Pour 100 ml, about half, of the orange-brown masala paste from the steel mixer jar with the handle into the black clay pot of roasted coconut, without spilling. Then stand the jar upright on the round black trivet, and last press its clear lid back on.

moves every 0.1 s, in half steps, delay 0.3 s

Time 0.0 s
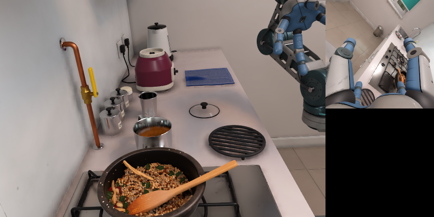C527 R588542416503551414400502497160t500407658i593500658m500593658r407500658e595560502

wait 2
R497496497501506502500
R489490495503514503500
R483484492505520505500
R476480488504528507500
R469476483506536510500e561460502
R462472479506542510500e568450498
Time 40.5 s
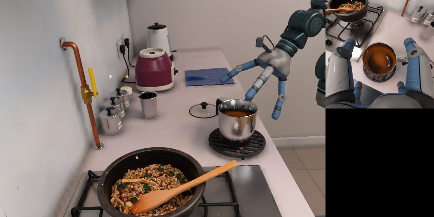C527 R558586440437574476524547585160t500407657i594500657m500594657r407500657e662519486

R493500513501500494500t500513500i488500500m500488500r513500500
R483500527503500486500i488500500m500488500
R473504545507500479500t500512500i489500500m500489500r511500500
R465506564510500476500t500512500i489500500m500489500r511500500
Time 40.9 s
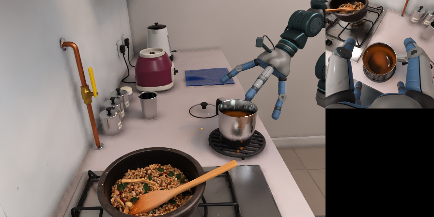C527 R557586441437574477524547585160t500408657i592500657m500592658r408500657e661519485

R459512579510500474500t500512500i489500500m500489500r512500500
R455518588511500472500t500512500i489500500m500489500r511500500
R450520589511500472500t500512500i489500500m500489500r511500500
R450522589511500472500t500512500i489500500m500489500r511500500
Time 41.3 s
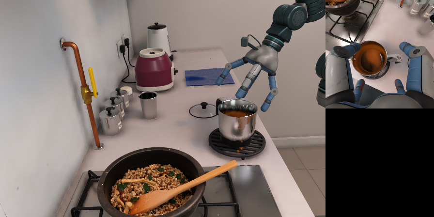C527 R551587452450585481531538587131t500426658i577500658m500577658r424500658e651517478

R452526590511500472500t500512500i489500500m500489500r511500500
R453530588511502472500t500512500i489500500m500489500r511500500
R454540582513502472500t500512500i489500500m500489500r512500500
R456548576512500474500t500505500i488500500m500488500r512500500
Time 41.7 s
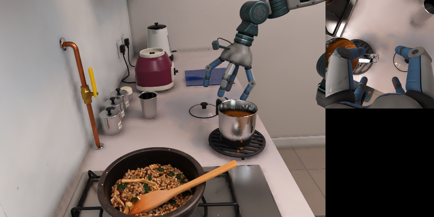C527 R542592472470595488537523590103t500442658i564500658m500564658r437500658e629518478

R463552561511500478500t500505500i488500500m500488500r511500500
R472552549508500481500t500509498i488500498m500488498r512500498
R482542533508502485500t500503500i496500500m500496500r504500500
R487530520506502491500t500509498i485500496m500485496r515500496
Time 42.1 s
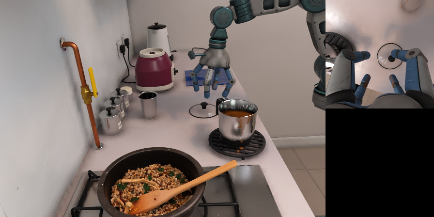C527 R532601489490599495540508591078t500453658i550500658m500550658r451500658e607524481

R492516506505500497500t500497501i501500501m500501501r499500501
R498504501m500503501
Rt500495501e503504503
Ri503500500
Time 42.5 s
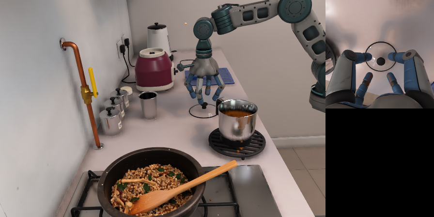C527 R529609496500600499541501591057t500462656i538500656m500538656r463500656e598529482

Rm500501500r498500500
hold
hold
hold
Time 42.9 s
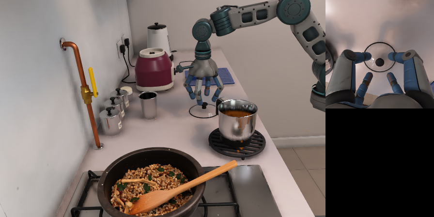C527 R529609496500600500541500591067t500457657i543500658m500543658r457500658e598530482

hold
hold
hold
hold
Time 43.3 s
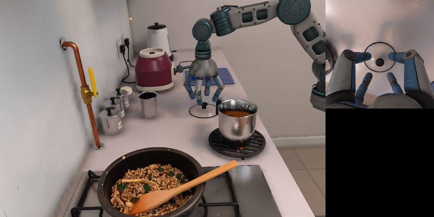C527 R529609496500600500541500591068t500456657i544500657m500543658r456500658e598529482

hold
hold
hold
hold
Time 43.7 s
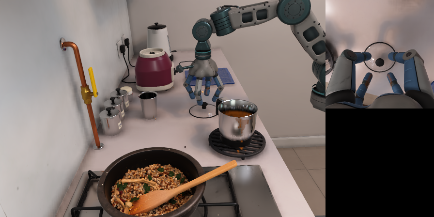C527 R529609496500600500541500591068t500456657i544500657m500543658r456500658e598529482

hold
hold
hold
hold
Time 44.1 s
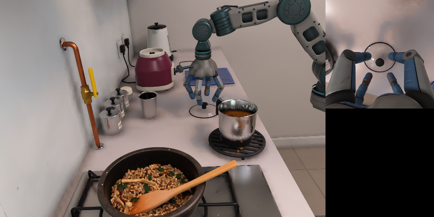C527 R529609496500600500541500591068t500456657i544500657m500543658r456500658e598529482

hold
hold
hold
hold
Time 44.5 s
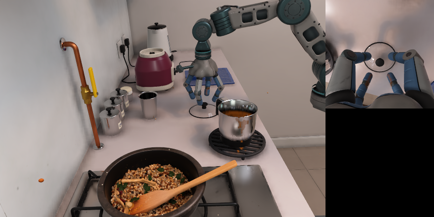C527 R529609496500600500541500591068t500456657i544500657m500543658r456500658e598529482

hold
hold
hold
hold
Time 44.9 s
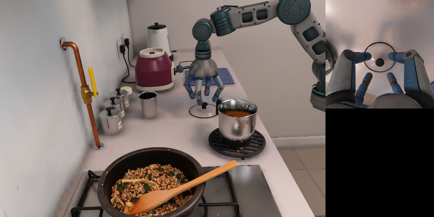C527 R529609496500600500541500591068t500456657i544500657m500543658r456500658e598529482

hold
hold
hold
hold
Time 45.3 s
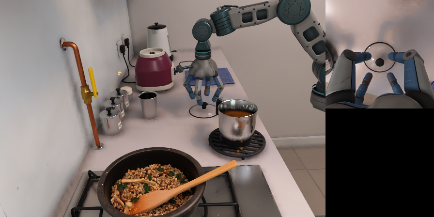C527 R529609496500600500541500591068t500456657i544500657m500543658r456500658e598529482

hold
hold
hold
hold
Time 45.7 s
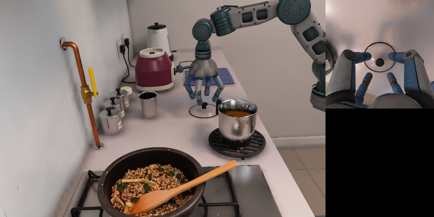C527 R529609496500600500541500591068t500456657i544500657m500543658r456500658e598529482

hold
hold
hold
hold
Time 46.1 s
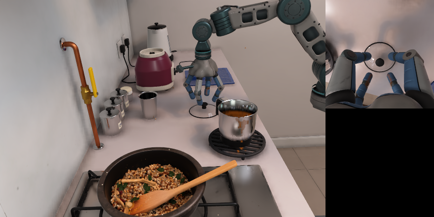C527 R529609496500600500541500591068t500456657i544500657m500543658r456500658e598529482

hold
hold
hold
hold
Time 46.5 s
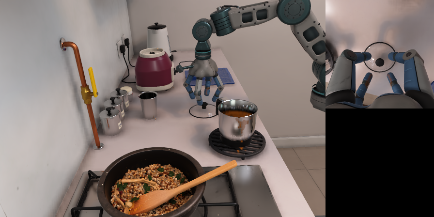C527 R529609496500600500541500591068t500456657i544500657m500543658r456500658e598529482

R500504500t500501500i499500500m500498500r502500500
R502518500t500512500i488500500m500488500r513500500
R503534503m500488500
R503540503t500512500i488500500m500487500r513500500
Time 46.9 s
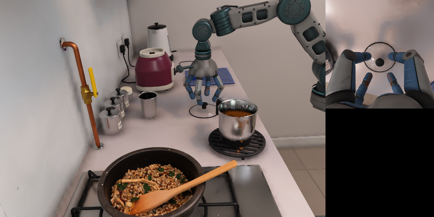C527 R529609496500600500541500591068t500456657i544500657m500543658r456500658e598530482

R502534500t500512500i488500500m500487500r513500500
R500518498t500512500i488500500m500487500r513500500
R500504498t500512500i488500500m500488500r512500500
R501482494t500506500i495500500m500494500r506500500
